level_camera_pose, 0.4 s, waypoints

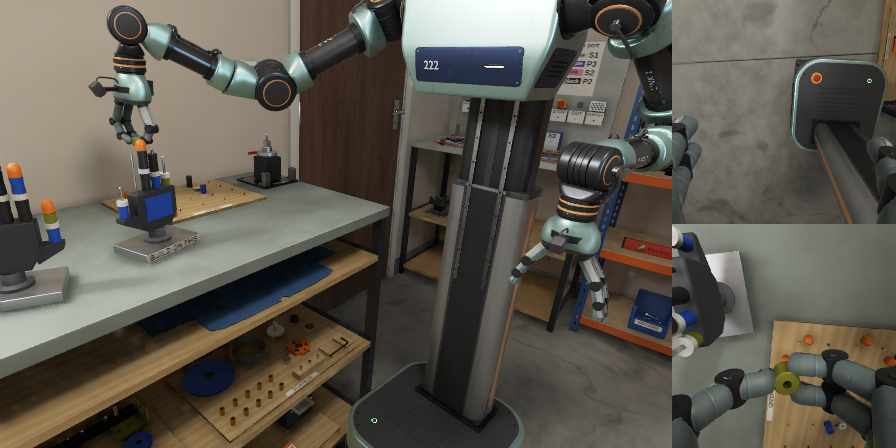R -427 173 890, -7 100 4, -86 -8 51, 7, tips 0 -14 129, 12 11 130, -12 11 131. L 411 364 643, 0 100 0, -69 0 72, 126, tips 0 75 145, 12 -74 147, -12 -74 147. Base. Camera 1226, 1 36 93, 100 -4 0
R393543473493600504414492551007t500500500i500500500m500500500 L603591411500600500431500572126t500500500i500500500m500500500 B500500500

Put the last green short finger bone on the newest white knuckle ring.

R396532445491600503406491533000t500506496i500494497m500493497
